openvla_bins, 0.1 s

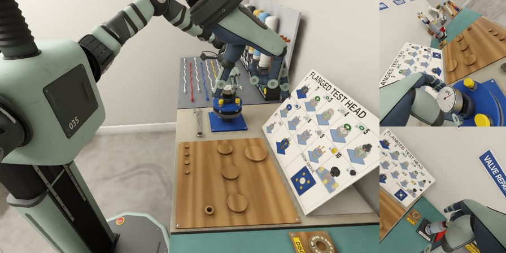R 90 -51 308, 5 81 59, 99 3 -13, 61, tips 13 -11 103, 13 89 104, 5 37 62, -9 34 56. L 167 -163 894, 5 81 59, -46 -50 73, 58, tips 13 -4 105, 20 -75 105, 5 -75 105, -8 -34 55. Base. Camera 573, -6 -80 -59

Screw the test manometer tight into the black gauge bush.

128 128 128 128 128 128 192 128 128 128 128 128 128 128 128 128 128 128 128 127 128 128 126 95 104 184 128 128 128 128 128 128 128 128 128 128 128 128 128 128 128
